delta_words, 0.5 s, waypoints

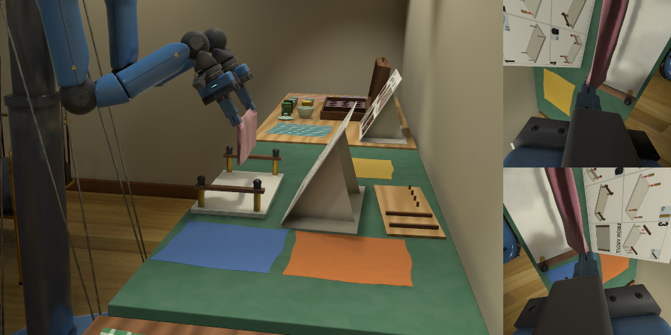R -37 296 1595, 49 87 -8, 86 -50 -14, 2. L 1 296 1822, 49 87 -8, -86 50 14, 2. Base. Camera 1338, 0 26 97, 100 -2 0

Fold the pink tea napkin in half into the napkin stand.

R right 28 down 24 near 6 cw 1 tipright 4 close 1 L right 30 down 25 near 5 tipnear 1 cw 1 tipright 4 close 2 B500500500
